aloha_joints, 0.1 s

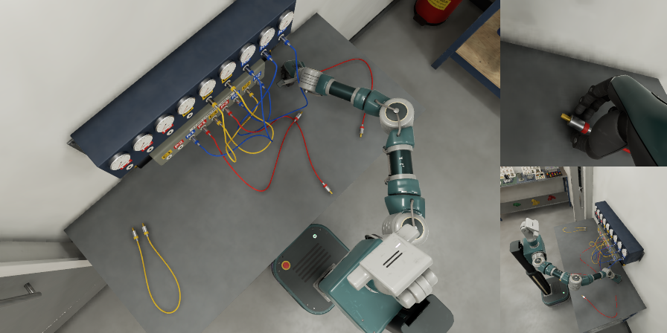R joints 89 49 -112 64 -113 40 -116, 708 -389 15, 8 8 -99, 87 -49 3, 24, tips 14 27 124, 23 66 125, 6 66 125, -10 40 66, -21 39 60. Torso joints 674. Base. Camera 326 179 1322, 16 -15 -97, -69 -72 0
[1.559, 0.860, -1.962, 1.109, -1.969, 0.701, -2.028, 0.25, 0.014, 0.027, 0.124, 0.023, 0.066, 0.125, 0.006, 0.066, 0.125, -0.010, 0.040, 0.066, -0.021, 0.039, 0.060, 0.674, 0.000, 0.000, 0.000]

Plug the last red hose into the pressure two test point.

[1.547, 0.856, -1.966, 1.103, -1.980, 0.689, -2.016, 0.05, 0.015, 0.031, 0.124, 0.023, 0.062, 0.125, 0.006, 0.062, 0.125, -0.010, 0.040, 0.066, -0.022, 0.039, 0.060, 0.673, 0.000, 0.000, 0.000]
